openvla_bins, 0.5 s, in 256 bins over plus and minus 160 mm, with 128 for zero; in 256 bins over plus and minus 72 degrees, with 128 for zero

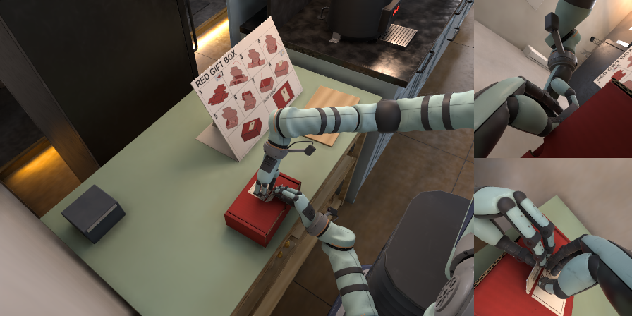R 85 90 915, 8 62 78, -63 64 -45, 13, tips 13 28 104, 18 53 105, 4 54 104. L 110 95 893, -79 -30 54, 24 65 72, 3, tips 13 -31 105, 18 -46 105, 4 -47 105. Base. Camera 853, -7 -62 -78

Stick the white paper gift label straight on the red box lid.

128 128 128 128 128 128 62 129 127 128 128 129 128 128 128 128 128 128 128 128 128 128 65 128 137 128 128 123 128 128 123 128 128 128 128
